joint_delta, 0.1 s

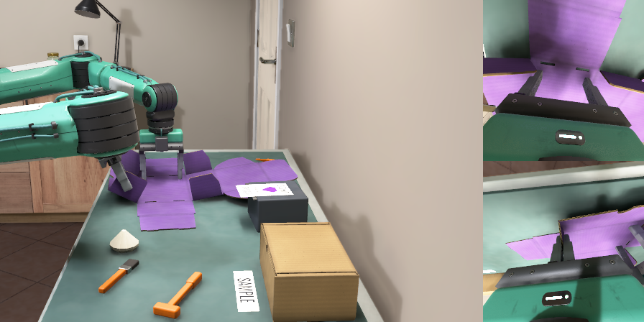R joints 101 29 -97 125 75 -89 104, 491 -69 62, 38 -5 -92, 12 99 0, 2. L joints 96 28 -97 94 95 -86 -31, 602 90 27, 0 0 -100, 99 -13 0, 84. Torso joints 467. Base. Camera 359 -1394 518, 29 91 -29, 96 -29 2

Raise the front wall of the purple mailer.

R487507526431603504417498 L494500495502492508504500 B500500500
